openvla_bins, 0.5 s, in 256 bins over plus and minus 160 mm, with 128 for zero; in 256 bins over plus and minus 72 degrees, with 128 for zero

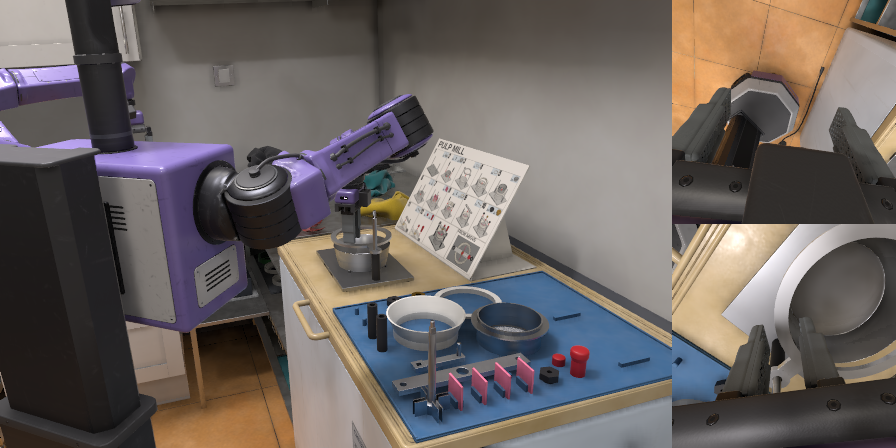R 38 27 1334, 4 94 33, 33 -32 89, 30. L -520 -157 1396, 4 95 32, 93 -16 34, 94. Base. Camera 567, -5 -95 -32

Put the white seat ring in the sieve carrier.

152 67 92 128 141 132 80 128 128 128 128 128 128 255 128 128 128
